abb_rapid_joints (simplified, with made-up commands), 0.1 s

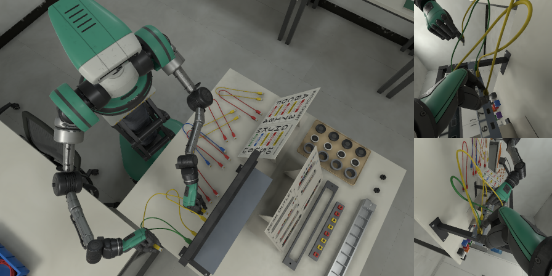R joints 48 46 -11 75 98 -77 -124, 636 -329 226, 79 21 -58, -25 97 0, 2, tips 15 35 125, 16 59 126, 6 45 62, -10 43 56, -22 42 50. L joints 64 6 -56 79 23 -51 -36, 660 -104 193, 78 13 -61, -18 98 -2, 1, tips 15 -36 124, 16 -60 126, 7 -45 63, -10 -43 56, -22 -42 51. Torso joints 228. Base. Camera 756 -168 1310, -26 25 -93, 70 71 0
T_ROB_R: MoveAbsJ [47.7,45.6,-10.7,74.9,98.1,-76.8,-123.7], v10, fine, tool0;
T_ROB_R: g_MoveTo 2.4;
T_ROB_R: Set_thumb [15.0,34.8,124.8];
T_ROB_R: Set_index [16.0,59.0,126.4];
T_ROB_R: Set_middle [6.4,45.5,62.2];
T_ROB_R: Set_ring [-10.1,43.3,55.9];
T_ROB_R: Set_little [-22.0,41.6,50.5];
T_ROB_L: MoveAbsJ [63.9,6.0,-56.3,79.4,22.8,-50.8,-35.6], v10, fine, tool0;
T_ROB_L: g_MoveTo 1.4;
T_ROB_L: Set_thumb [15.0,-36.2,124.5];
T_ROB_L: Set_index [15.7,-60.5,125.9];
T_ROB_L: Set_middle [6.8,-44.8,63.1];
T_ROB_L: Set_ring [-10.2,-42.7,56.2];
T_ROB_L: Set_little [-21.9,-41.7,50.9];
Set_torso [227.6];
Set_base [0.0,0.0,0.0];

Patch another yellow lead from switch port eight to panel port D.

T_ROB_R: MoveAbsJ [47.8,45.6,-10.7,74.8,98.1,-76.8,-123.7], v10, fine, tool0;
T_ROB_R: g_MoveTo 0.2;
T_ROB_R: Set_thumb [15.5,44.3,122.2];
T_ROB_R: Set_index [16.8,48.8,122.8];
T_ROB_R: Set_middle [6.3,45.6,62.2];
T_ROB_R: Set_ring [-10.2,43.5,55.9];
T_ROB_R: Set_little [-21.7,41.6,50.4];
T_ROB_L: MoveAbsJ [64.0,5.5,-56.0,78.4,21.6,-50.4,-34.8], v40, fine, tool0;
T_ROB_L: g_MoveTo 0.0;
T_ROB_L: Set_thumb [15.8,-45.1,122.2];
T_ROB_L: Set_index [17.1,-50.8,122.9];
T_ROB_L: Set_middle [6.8,-44.8,63.0];
T_ROB_L: Set_ring [-10.4,-42.9,56.2];
T_ROB_L: Set_little [-21.5,-41.7,50.9];
